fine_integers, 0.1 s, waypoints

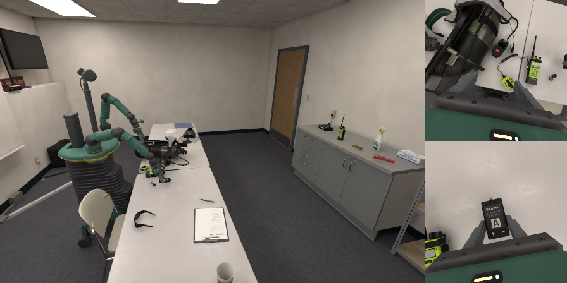R 634 -384 65, 35 0 -94, 1 -100 0, 53. L 440 74 309, 34 0 -94, 0 -100 0, 95. Base. Camera 756 -1997 1045, 19 91 -36, 98 -20 0
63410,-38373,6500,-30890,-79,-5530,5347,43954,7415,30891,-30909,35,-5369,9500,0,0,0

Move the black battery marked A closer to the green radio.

62271,-40174,3853,-31123,3733,-5573,4362,44970,2536,27233,-30966,-87,-5351,9500,-6,39,-2
